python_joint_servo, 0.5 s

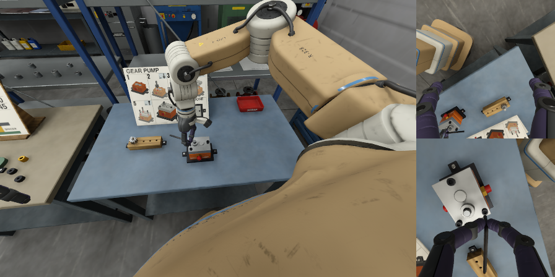R joints 103 21 -111 96 -70 12 41, 396 -178 143, -3 6 -100, -55 83 7, 0, tips 0 -8 145, 0 8 146. L joints 137 23 -123 97 -74 40 7, 398 235 331, 1 0 -100, 87 50 1, 126, tips 0 75 146, 0 -74 147. Torso joints 598. Base. Head -35 52. Camera 79 -43 600, 50 -35 -79, -58 -82 0
right.servo_j([1.793, 0.373, -1.934, 1.671, -1.223, 0.217, 0.709])
right.gripper.move(0.000)
right.move_thumb(0.000, -0.008, 0.145)
right.move_index(0.000, 0.008, 0.146)
left.servo_j([2.395, 0.396, -2.138, 1.685, -1.291, 0.704, 0.122])
left.gripper.move(0.126)
left.move_thumb(0.000, 0.075, 0.146)
left.move_index(0.000, -0.074, 0.147)
torso.move(0.598)
base.move(0.000, 0.000, 0.000)
head.move(-0.617, 0.911)

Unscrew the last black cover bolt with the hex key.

right.servo_j([1.751, 0.481, -1.915, 1.832, -1.144, 0.042, 0.794])
right.move_thumb(0.000, 0.017, 0.129)
right.move_index(0.000, -0.029, 0.120)
